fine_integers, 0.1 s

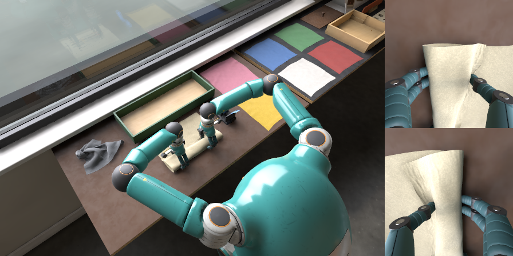R 490 -66 21, 0 0 -100, -100 -1 0, 45, tips 0 -32 145, 12 30 146, -12 31 146. L 495 105 19, -1 -1 -100, 100 0 -1, 70, tips 0 45 145, 12 -43 147, -12 -41 146. Base. Camera -69 425 1119, 49 -35 -80, -61 -79 -2
48970,-6576,2099,22306,-22097,-54,4501,0,-3183,14520,1152,2983,14588,-1151,3073,14608,49473,10452,1901,22136,22200,-220,7013,0,4547,14530,1152,-4254,14652,-1151,-4098,14620,0,0,0

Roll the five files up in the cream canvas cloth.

48787,-6580,2048,22293,-22096,-63,4322,0,-3003,14502,1151,2919,14629,-1152,2921,14606,49272,10452,1904,22139,22240,-265,5559,0,2992,14426,1152,-3105,14548,-1151,-3126,14533,-2,4,0
